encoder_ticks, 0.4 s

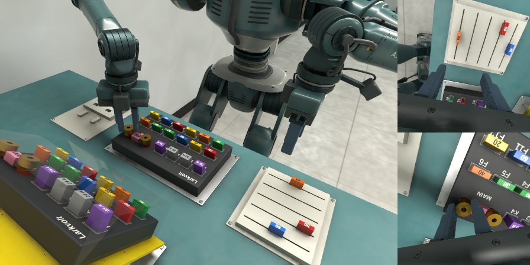R joints 91 29 -106 95 -90 75 29, 467 -104 872, 0 0 -100, -61 80 0, 25. L joints 64 64 -58 124 84 -102 145, 373 270 957, 1 0 -100, 100 -1 1, 60. Torso joints 384. Base. Camera 815 303 1265, -68 -39 -61, -54 84 7
3083,2373,847,3126,1020,2902,2376,25,2774,2779,1383,3454,3008,884,3701,60,384,0,0,2048

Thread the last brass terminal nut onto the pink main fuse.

3084,2372,845,3124,1022,2900,2937,0,2775,2779,1383,3454,3008,884,3701,60,384,0,0,2048
